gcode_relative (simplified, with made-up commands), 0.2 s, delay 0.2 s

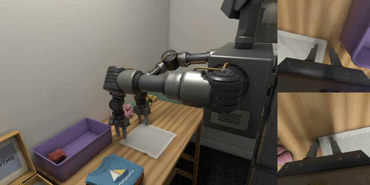R 574 -99 14, -7 0 -100, -100 3 7, 39. L 582 123 43, -6 0 -100, 100 -3 -6, 39. Base. Camera -9 794 662, 52 -77 -37, -83 -55 -4

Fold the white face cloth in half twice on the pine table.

T2 G91 G1 X0.5 Y-4.0 Z-0.3
